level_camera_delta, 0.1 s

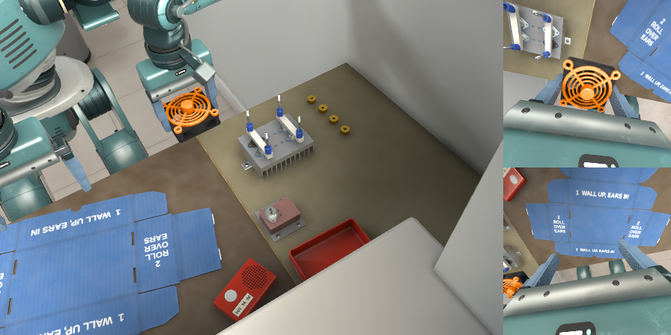R -342 471 330, 0 100 0, -87 0 -49, 110. L -165 529 541, 0 100 -1, -87 0 -50, 81. Base. Camera 1459, -8 79 61, 99 10 0

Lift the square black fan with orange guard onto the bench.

R500500500 L477510497500500500497 B500500500
